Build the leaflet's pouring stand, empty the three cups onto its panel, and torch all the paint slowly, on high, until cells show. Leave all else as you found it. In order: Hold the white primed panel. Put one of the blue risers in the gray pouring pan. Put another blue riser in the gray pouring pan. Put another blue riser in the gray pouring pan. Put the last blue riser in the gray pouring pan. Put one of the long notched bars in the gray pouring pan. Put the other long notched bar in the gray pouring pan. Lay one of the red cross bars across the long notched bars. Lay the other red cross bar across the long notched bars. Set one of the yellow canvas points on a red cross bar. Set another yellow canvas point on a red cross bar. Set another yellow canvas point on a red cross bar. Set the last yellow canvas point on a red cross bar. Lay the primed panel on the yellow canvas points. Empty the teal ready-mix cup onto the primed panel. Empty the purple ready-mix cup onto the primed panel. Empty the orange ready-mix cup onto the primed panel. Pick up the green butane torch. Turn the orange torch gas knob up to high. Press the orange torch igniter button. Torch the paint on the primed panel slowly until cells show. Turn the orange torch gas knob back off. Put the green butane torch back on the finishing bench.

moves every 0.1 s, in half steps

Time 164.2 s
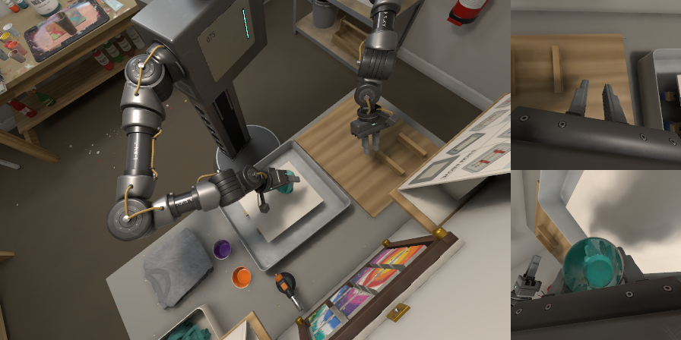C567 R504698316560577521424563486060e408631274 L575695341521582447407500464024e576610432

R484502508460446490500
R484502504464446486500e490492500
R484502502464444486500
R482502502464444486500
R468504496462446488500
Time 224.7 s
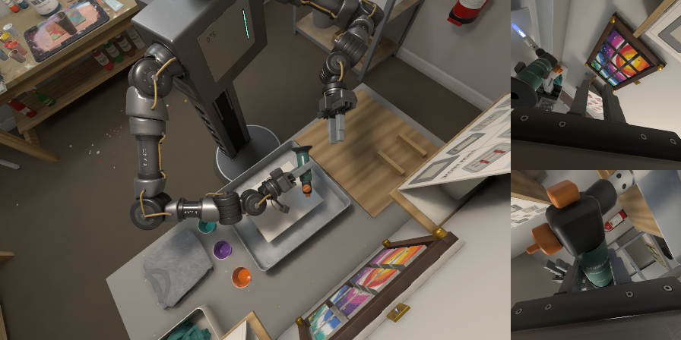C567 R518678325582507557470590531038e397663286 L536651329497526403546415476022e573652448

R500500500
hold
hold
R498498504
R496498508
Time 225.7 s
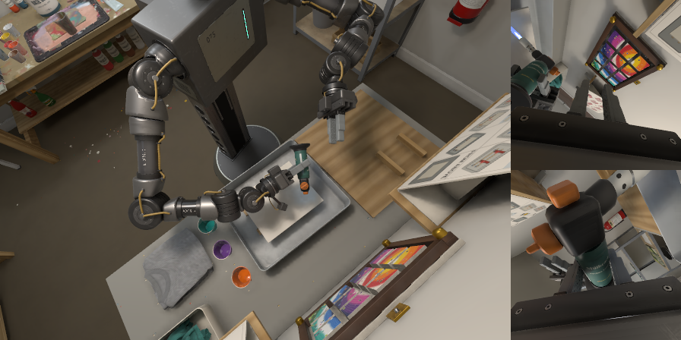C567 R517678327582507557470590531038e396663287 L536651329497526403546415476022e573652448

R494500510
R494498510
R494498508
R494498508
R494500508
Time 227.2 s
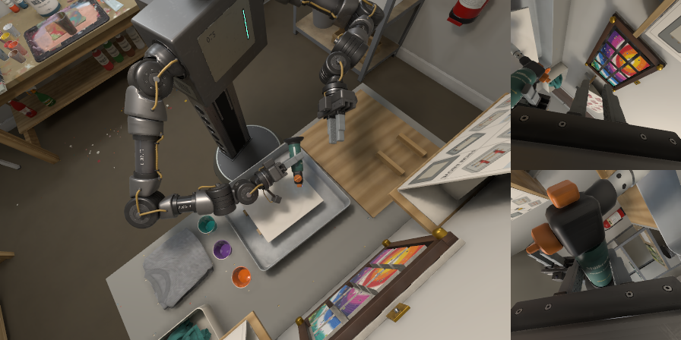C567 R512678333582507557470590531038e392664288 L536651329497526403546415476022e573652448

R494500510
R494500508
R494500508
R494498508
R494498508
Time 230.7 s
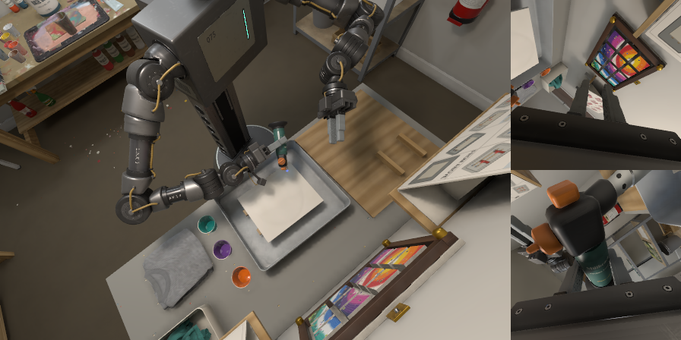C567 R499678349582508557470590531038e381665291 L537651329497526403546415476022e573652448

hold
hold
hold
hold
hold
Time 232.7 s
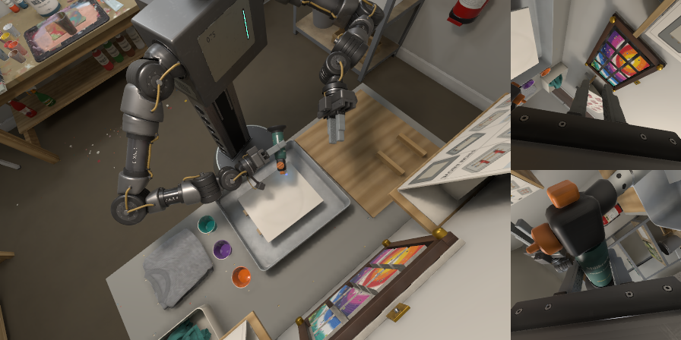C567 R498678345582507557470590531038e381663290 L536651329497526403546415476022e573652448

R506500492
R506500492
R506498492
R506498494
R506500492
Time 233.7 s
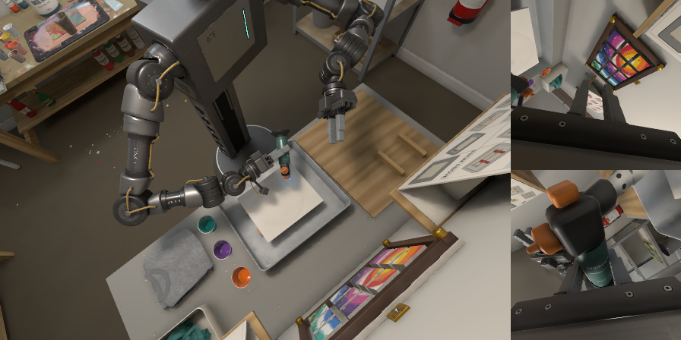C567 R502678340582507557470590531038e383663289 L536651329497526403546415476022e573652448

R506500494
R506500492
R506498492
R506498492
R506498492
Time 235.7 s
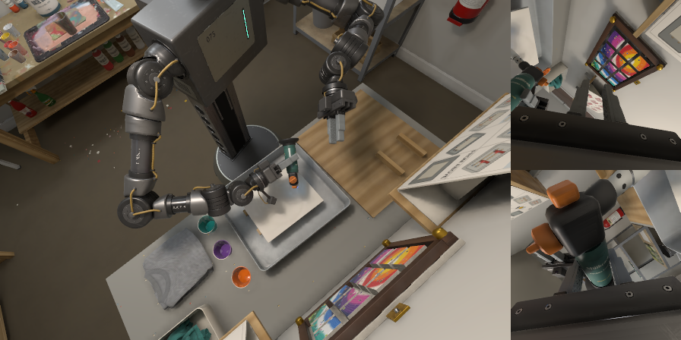C567 R508678332582507557470590531038e388662287 L536651329497526403546415476022e573652448

R506500492
R506498492
R506498494
R504500494
R506500492
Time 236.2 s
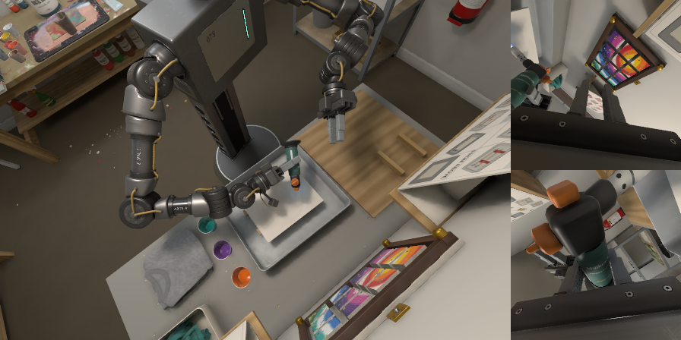C567 R509678330582507557470590531038e389662287 L536651329497526403546415476022e573652448

R506498492
R506498492
R506498494
R506498494
R506500492
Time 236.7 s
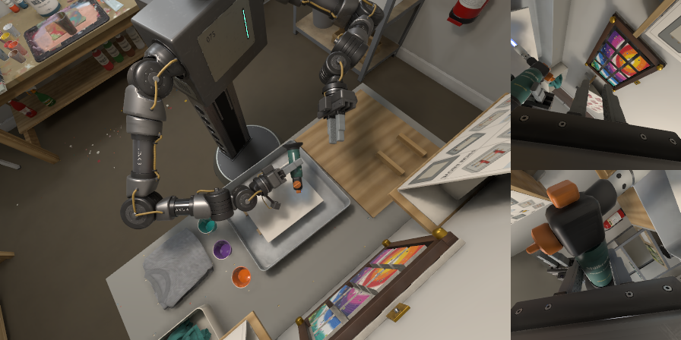C567 R511678328582507557470590531038e391662287 L536651329497526403546415476022e573652448

R504500492
R504500492
R506498492
R506498492
R506498492
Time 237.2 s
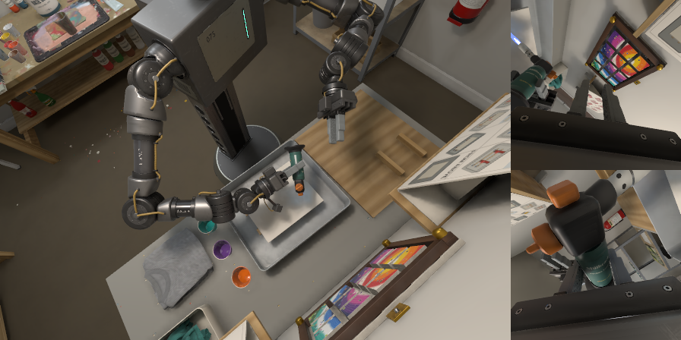C567 R513678326582507557470590531038e392662287 L536651329497526403546415476022e573652448

R506498492
R506498492
R506500492
R506500492
R506500492
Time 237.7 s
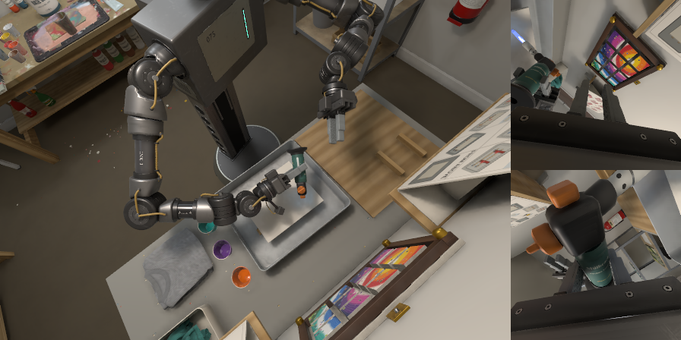C567 R514678323582507557470590531038e393662286 L536651329497526403546415476022e573652448

R506498494
R504498494
R504498492
R506498492
R506498492
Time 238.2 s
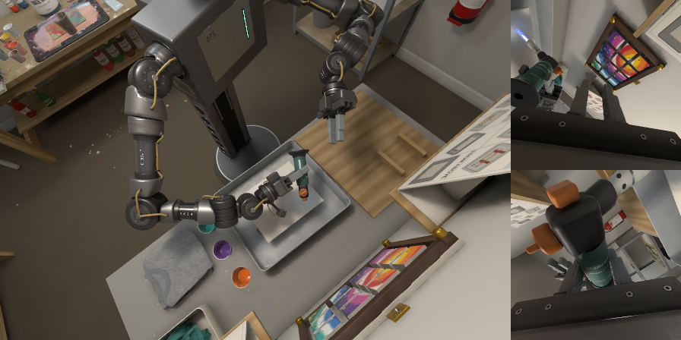C567 R516678321582507557470590531038e395662286 L536651329497526403546415476022e573652448

R506498492
R506500492
R506500494
R506500494
R504498492
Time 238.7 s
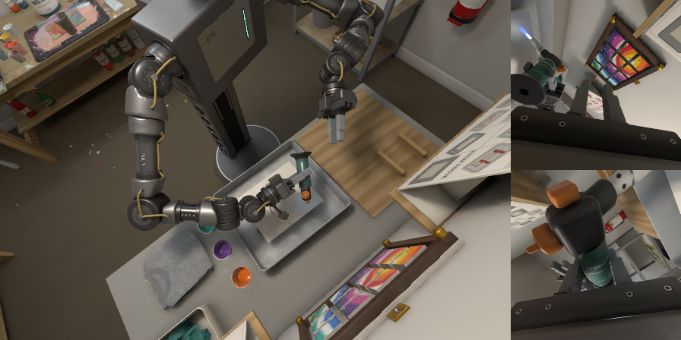C567 R517678319582507557470590531038e397662286 L536651329497526403546415476022e573652448

R504498490
R504498480
R504500474
R502498480
hold
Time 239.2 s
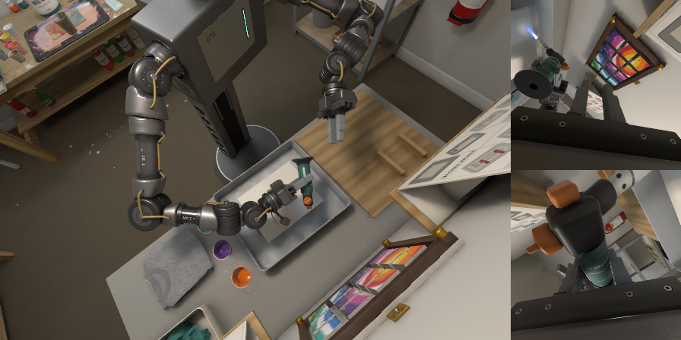C567 R518678315582507557470590531038e398661285 L536651329497526403546415476022e573652448

hold
hold
hold
R494500496
R488500492
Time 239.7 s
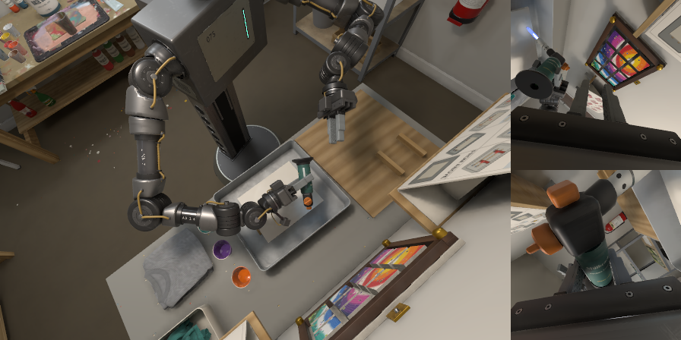C567 R518678314582507557470590531038e397661285 L537651329497526403546415476022e573652448

R488500496
R492498504
R494498508
R494498508
R494498508
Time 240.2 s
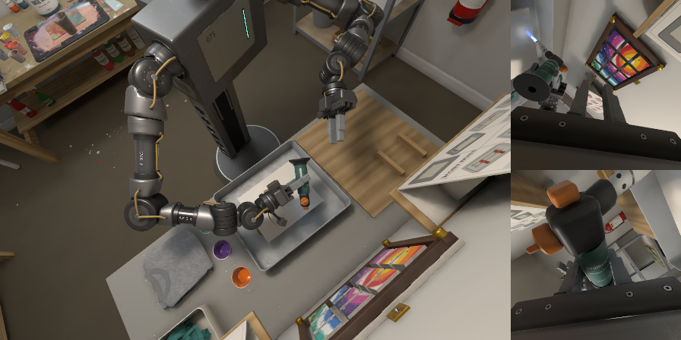C567 R516678314582507557470590531038e395660285 L537651329497526403546415476022e573652448

R494498508
R494498510
R494500510
R494500508
R494500508
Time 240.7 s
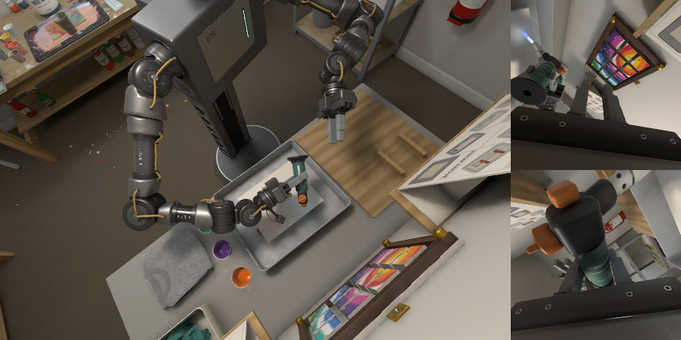C567 R514678317582507557470590531038e394660285 L536651329497526403546415476022e573652448

R494498508
R494498510
R494498508
R494500508
R494498508
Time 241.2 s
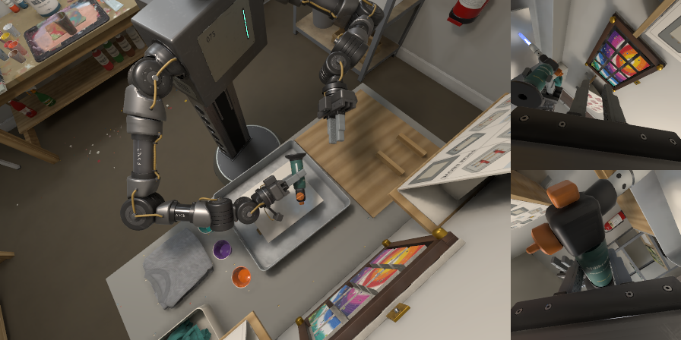C567 R513678319582507557470590531038e392660286 L536651329497526403546415476022e573652448

R494498510
R494498510
R494500510
R494500508
R494498508
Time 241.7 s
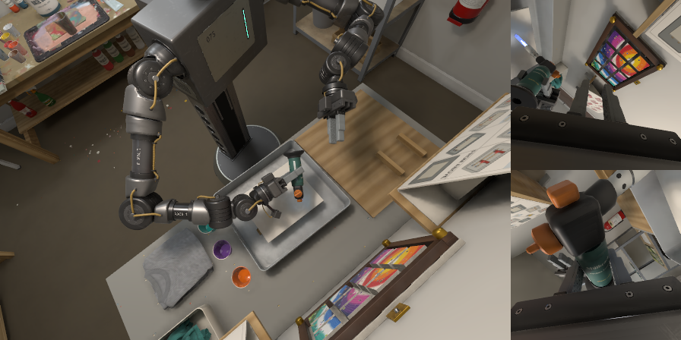C567 R511678321582507557470590531038e390660286 L536651329497526403546415476022e573652448

R494498508
R492500508
R492500508
R494498510
R494498510
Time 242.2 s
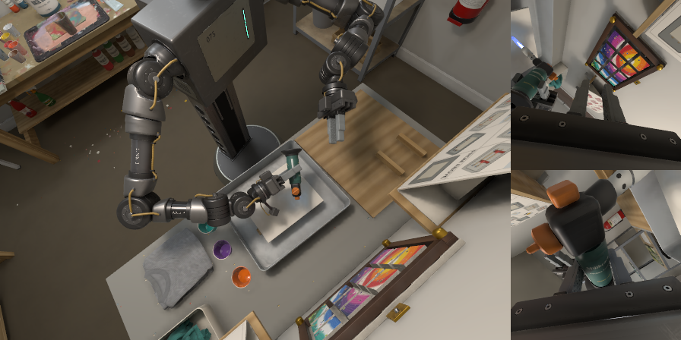C567 R510678323582507557470590531038e389660286 L536651329497526403546415476022e573652448

R494498508
R494498508
R494500508
R494500510
R494500510
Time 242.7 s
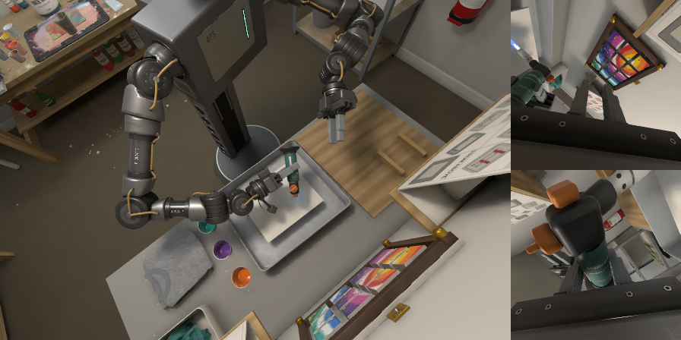C567 R508678325582507557470590531038e387660287 L536651329497526403546415476022e573652448

R494498508
R494498508
R494498508
R494500510
R494500510
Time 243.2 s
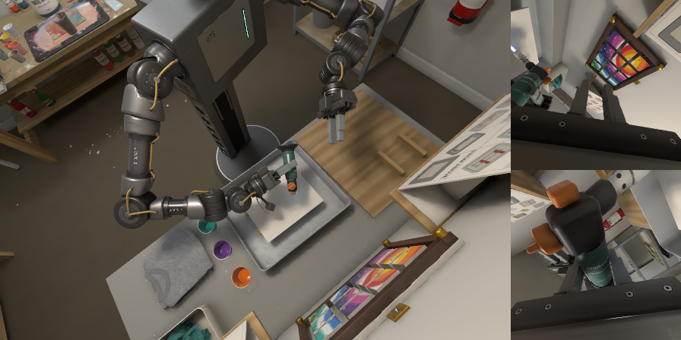C567 R507678327582507557470590531038e386660287 L536651329497526403546415476022e573652448

R494500508
R494498508
R494498508
R494498508
R494498508
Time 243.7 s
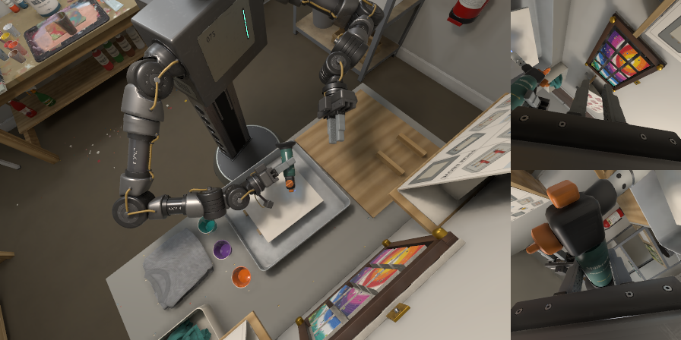C567 R505678329582507557470590531038e385660287 L536651329497526403546415476022e573652448

R494498508
R494500510
R494500510
R494500508
hold
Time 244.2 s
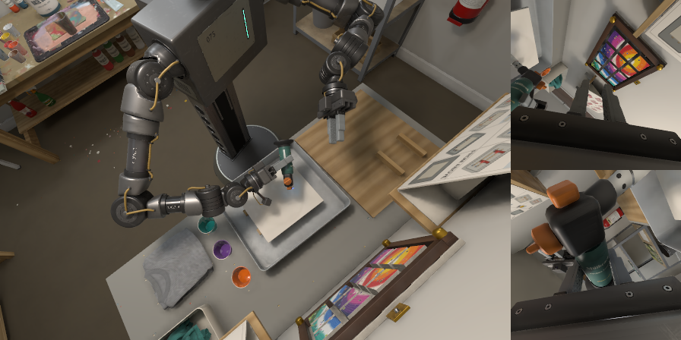C567 R504678331582507557470590531038e383660288 L536651329497526403546415476022e573652448

R498498502
hold
hold
R496500508
R490500514
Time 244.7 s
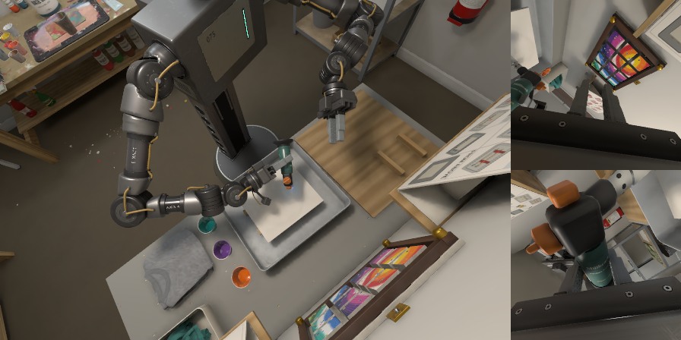C567 R503678332582507557470590531038e383660288 L536651329497526403546415476022e573652448

R490500514
R492498510
R494498508
R494498508
R494498510
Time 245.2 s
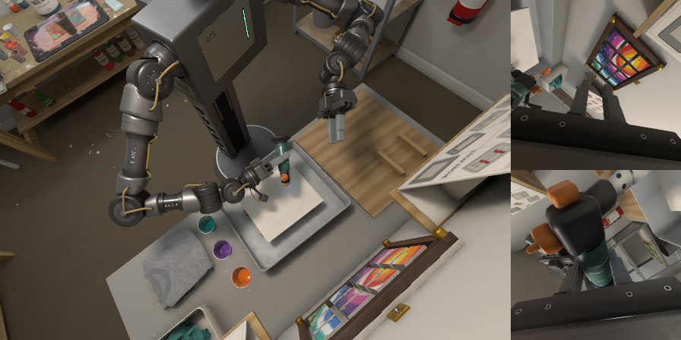C567 R501678335582507557470590531038e381660288 L536651329497526403546415476022e573652448

R494500510
R494500508
R494500508
R494498508
R494498508
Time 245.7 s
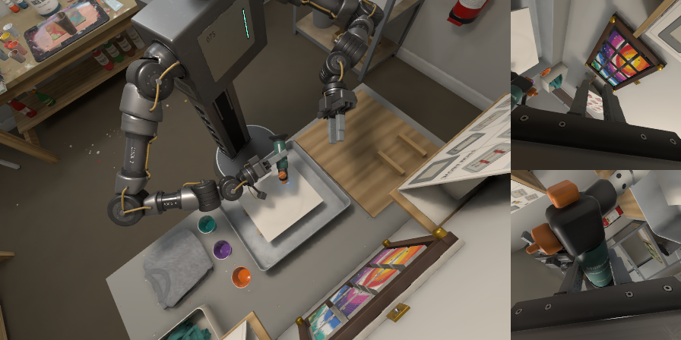C567 R500678337582507557470590531038e380660289 L536651329497526403546415476022e573652448

R494498508
R494500510e498496498
R494500510e498496498
R494498508e496498500
R494498508e496500502
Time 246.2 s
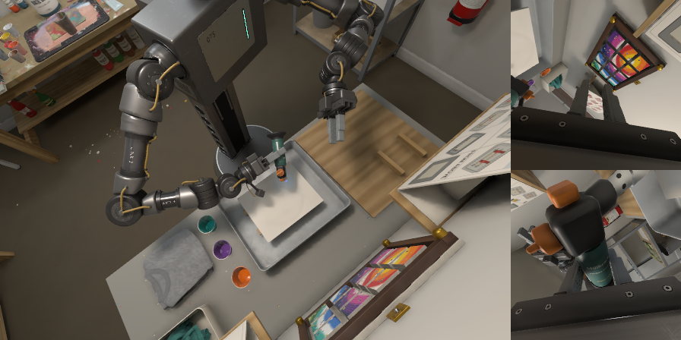C567 R498678339582507557470590531038e379660289 L536651329497526403546415476022e573652448

R494498508e496500502
R494500510e496500502
R494500510e496500502
R494498508e496498500
R494498508
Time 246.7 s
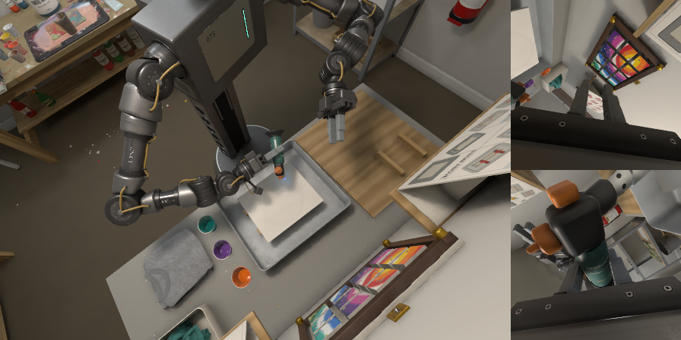C567 R496678341582507557470590531038e378659289 L536651329497526403546415476022e573652448

R494498508
R494498508
R494498508
R494500508
R494500508
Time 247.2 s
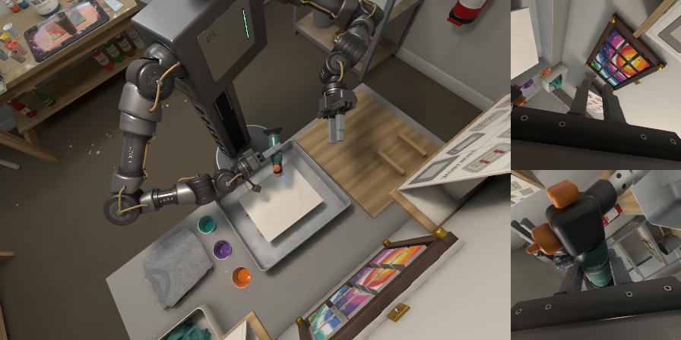C567 R495678343582507557470590531038e377659290 L536651329497526403546415476022e573652448

R494500510
R494498510
R494498510
R494500508
R494500508
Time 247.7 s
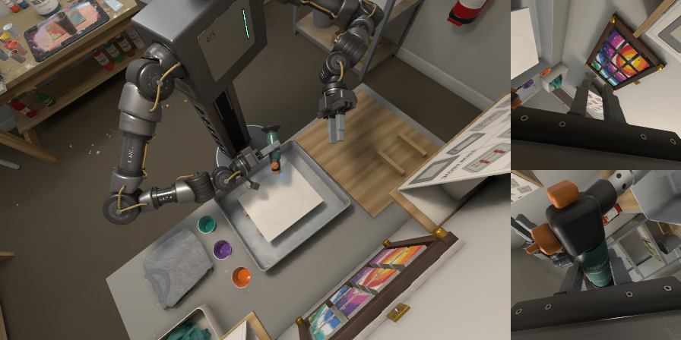C567 R493678345582507557470590531038e376660290 L536651329497526403546415476022e573652448

R494500508
R494498508
R494498508
R494498510
R494500510
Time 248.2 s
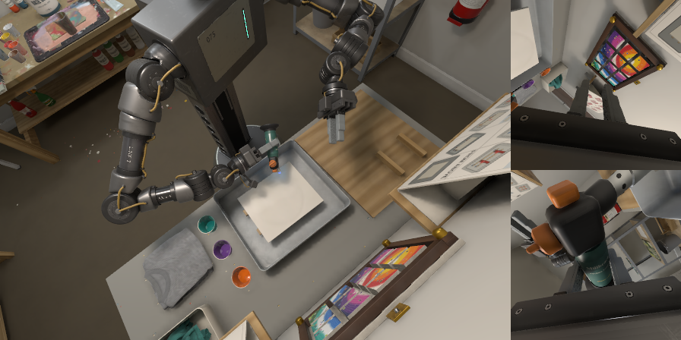C567 R492678347582507557470590531038e375660291 L536651329497526403546415476022e573652448

R494500508
R494498508
R494498508
R494500510
R492500510
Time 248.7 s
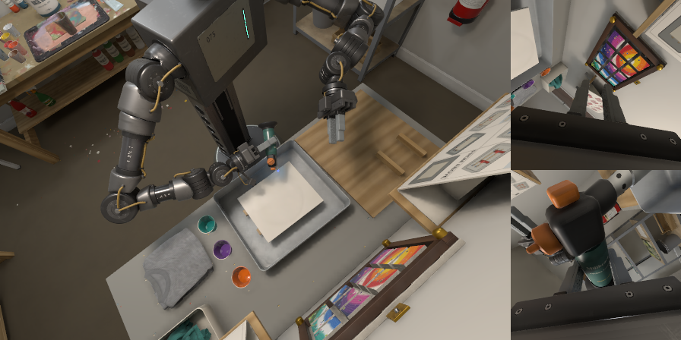C567 R490678349582507557470590531038e374660291 L536651329497526403546415476022e573652448

R484498510
R476498508
R482498506
hold
R500500500
